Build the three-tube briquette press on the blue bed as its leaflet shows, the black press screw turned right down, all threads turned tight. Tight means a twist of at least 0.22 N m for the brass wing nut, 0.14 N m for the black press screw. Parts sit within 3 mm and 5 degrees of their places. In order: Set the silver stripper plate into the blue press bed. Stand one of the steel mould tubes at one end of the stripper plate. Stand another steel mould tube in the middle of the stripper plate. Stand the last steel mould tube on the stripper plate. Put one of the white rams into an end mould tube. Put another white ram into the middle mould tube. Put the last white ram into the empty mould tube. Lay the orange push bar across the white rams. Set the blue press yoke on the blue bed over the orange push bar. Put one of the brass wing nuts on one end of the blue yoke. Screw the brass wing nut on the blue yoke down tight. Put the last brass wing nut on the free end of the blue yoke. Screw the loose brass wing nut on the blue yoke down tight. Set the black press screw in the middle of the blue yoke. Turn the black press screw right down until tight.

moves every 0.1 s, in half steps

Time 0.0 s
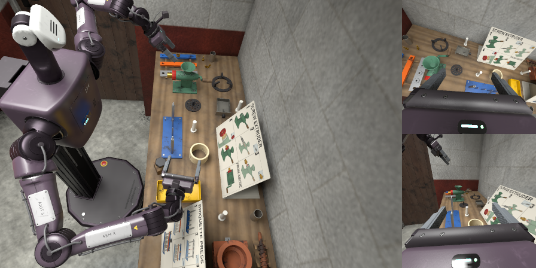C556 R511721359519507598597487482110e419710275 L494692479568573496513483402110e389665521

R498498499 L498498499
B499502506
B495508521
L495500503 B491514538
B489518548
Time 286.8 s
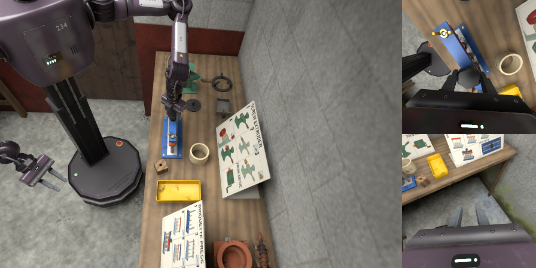C556 R395743334566571475464500407031e298640335 L496747429500600500577500436051e495646496

L499498501499604499500
L499498501499604499500
L499498501499604499500
L499498501499604499500e503488494
L499498501499604499500
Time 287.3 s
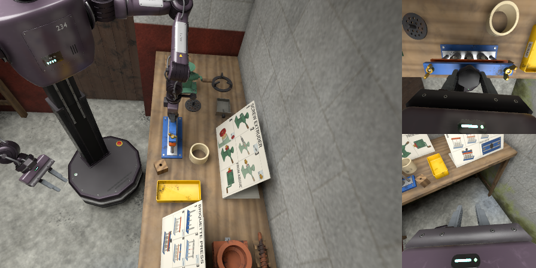C556 R395743334566571475464500407031e298640334 L496747429500600500497500400051e496644495

L497498503499604499500
L497498503499604499500
L497498503500604500500
L497498503500604500500e503490492
L497498503500602500500
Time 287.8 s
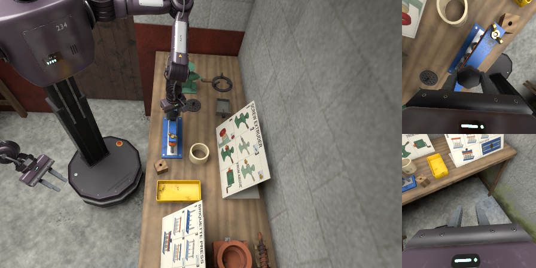C556 R395743334566571475464500407031e298640335 L496747429500600500409500458051e496642494

L497498503500602500500
L497498503500604500500e503488492
L498498504500604500500
L498498504500604500500
L498498504500604500500
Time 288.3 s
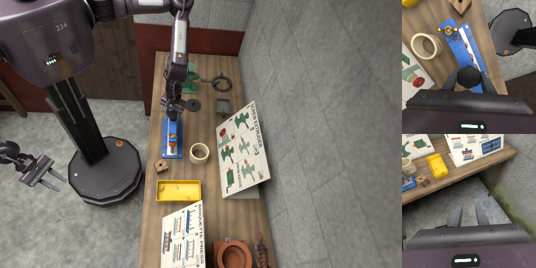C556 R395743334566571475464500407031e298640334 L496747429500600500411500545051e497639493

L500500503500604500500e505486487
L500500503500604500500
L500498503500598500500
L500498503500560500500
hold
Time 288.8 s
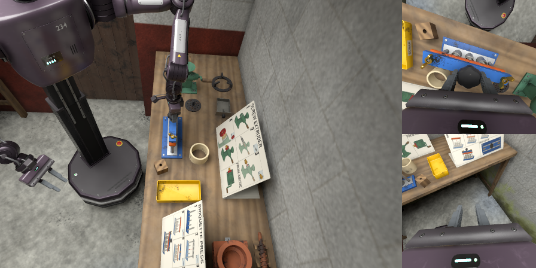C556 R395743334566571475464500407031e298640334 L495747429500600500477500597051e497637491

L500498503500502500500
hold
L500498503500500500515
hold
hold
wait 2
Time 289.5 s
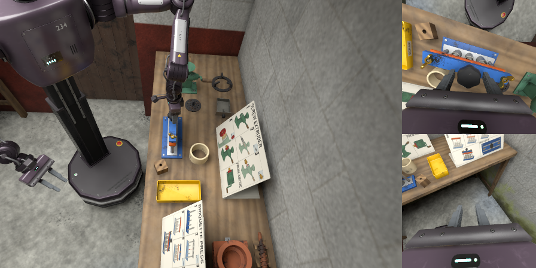C556 R395743334566571475464500407031e298640334 L496747430500600500477500597066e497636491

hold
L499500501500492500500
L497500500500456500500
L499498501500416500500
L500498503500398500500e500508500
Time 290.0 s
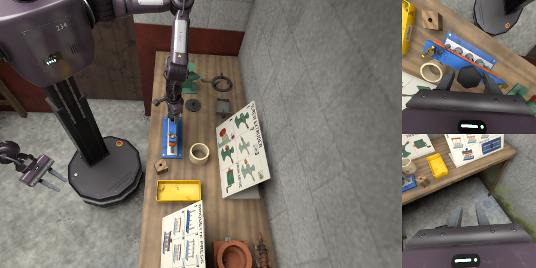C556 R395743334566571475464500407031e298640334 L496747429500600500446500584066e497638492

L498500504500396500500
L499498501500396500500
L499500501500396500500
L499500501499396499500
L497498503499396499500e500502503
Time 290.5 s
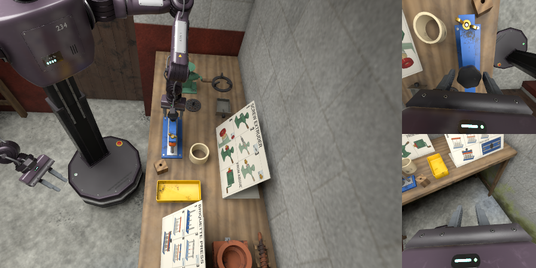C556 R395743334566571475464500407031e298640335 L496747429500600500400500499066e497641494

L499498501500396500500
L499498501500398500500
L499500501500396500500
L499500501500396500500
L499500501500396500500
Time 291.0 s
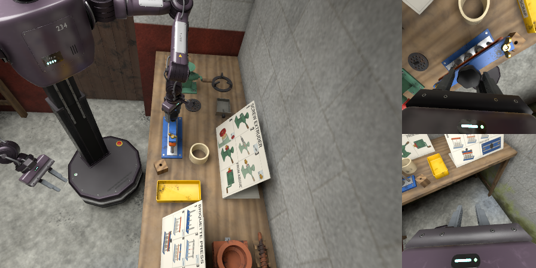C556 R395743334566571475464500407031e298640335 L495747429500600500447500415066e496643495

L499498501500396500500e500504503
L500498503500396500500
L499500501500396500500
L499500501500396500500
L499498501500396500500e500504500
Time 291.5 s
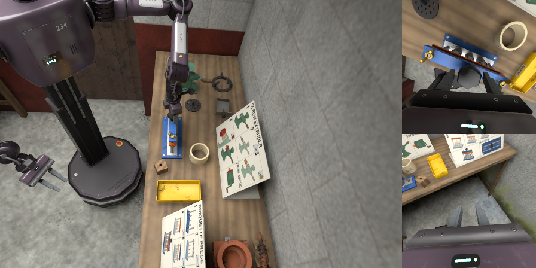C556 R395743334566571475464500407031e298640334 L496747429500600500544500410066e496646496

L500498503500396500500
L499498501500398500500
L497500503500396500500
L499500501500396500500e500504500
L499498501500396500500
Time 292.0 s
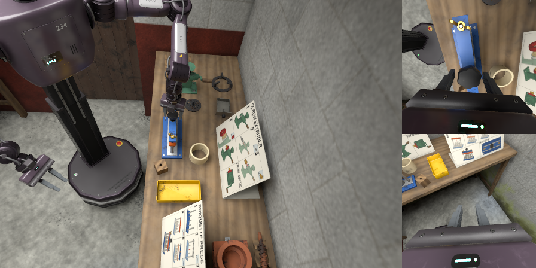C556 R395743334566571475464500407031e298640334 L496747430500600500599500489066e495647497

L499498501500396500500
L497500503500396500500
L499500501500404500500
L499498501500440500500
hold
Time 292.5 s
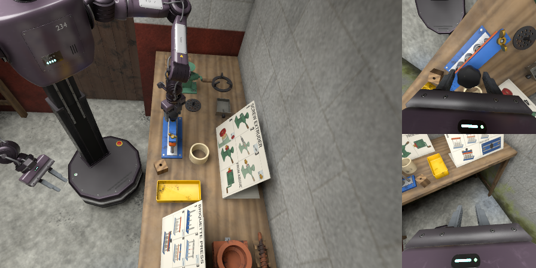C556 R395743334566571475464500407031e298640334 L495747430500600500573500568066e494649497

hold
L499500501500500500460
L499500501500500500460
L499498501500502500460
L500498503
L500498503499500499460
